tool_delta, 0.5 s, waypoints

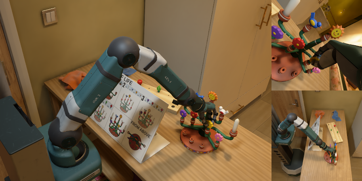R 335 867 924, 24 96 -12, 78 -12 62, 8, tips 15 35 124, 21 57 125, 5 59 125. Base. Camera 1015, 1 60 80, 100 -1 0

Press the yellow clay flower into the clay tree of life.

R499501495500500500492t501503499i500499499m500500500
